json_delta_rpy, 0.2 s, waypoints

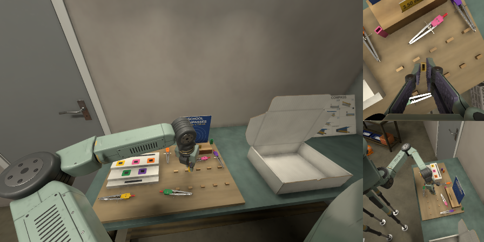R 539 -280 99, 14 -24 -96, -82 -57 3, 12. Base. Camera 233 -47 562, 73 -45 -51, -52 -85 0

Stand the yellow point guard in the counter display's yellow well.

{"arm": {"position": {"x": 15.8, "y": 21.1, "z": 15.1}, "rotation": {"roll": 2.3, "pitch": 2.8, "yaw": 13.5}, "grip": 0.07}, "base": {"forward": -0.1, "left": 0.1, "turn_left": 0.0}}
